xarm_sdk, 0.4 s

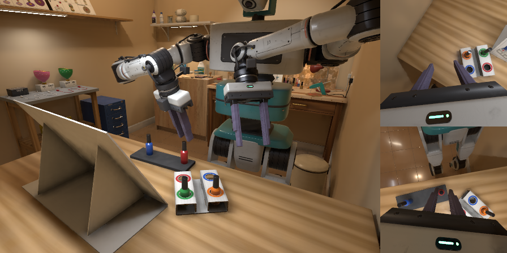R 329 -147 120, -31 13 -94, 38 93 1, 32. L 353 81 154, 40 28 -87, 55 -83 -2, 66. Camera 934 194 413, -83 -44 -35, -47 88 0
right.set_servo_cartesian([328.7, -147.2, 120.2, 179.6, -19.9, 158.0])
right.set_gripper_position(213)
left.set_servo_cartesian([353.3, 81.4, 154.1, -178.6, -29.2, 32.7])
left.set_gripper_position(436)

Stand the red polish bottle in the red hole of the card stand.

right.set_servo_cartesian([324.9, -152.1, 119.3, 180.1, -20.4, 158.7])
left.set_servo_cartesian([353.4, 81.5, 154.1, -178.6, -29.2, 32.7])
